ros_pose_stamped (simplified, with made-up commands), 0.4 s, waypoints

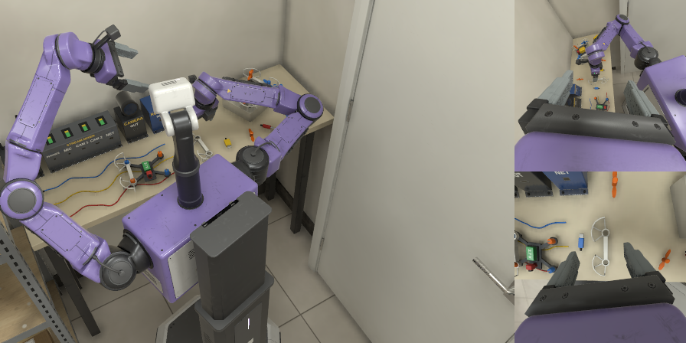R 381 -301 128, 33 -3 -94, -8 -100 0, 82. L 306 -62 512, -6 -78 -63, -86 36 -37, 94. Base. Camera -637 470 1318, 46 -48 -75, -71 -71 2
right_pose: {position: {x: 0.3813, y: -0.3006, z: 0.1283}, orientation: {x: 0.985, y: -0.041, z: 0.168, w: 0.007}}
right_gripper: {position: 0.0815}
left_pose: {position: {x: 0.3056, y: -0.0625, z: 0.5120}, orientation: {x: 0.434, y: -0.790, z: 0.362, w: 0.238}}
left_gripper: {position: 0.0940}
base: {forward: 0.0000, left: 0.0000, turn_left: 0.000}

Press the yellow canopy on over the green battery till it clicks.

right_pose: {position: {x: 0.3395, y: -0.4685, z: 0.1223}, orientation: {x: 0.996, y: 0.059, z: 0.062, w: -0.003}}
left_pose: {position: {x: 0.3057, y: -0.0624, z: 0.5119}, orientation: {x: 0.434, y: -0.790, z: 0.362, w: 0.237}}
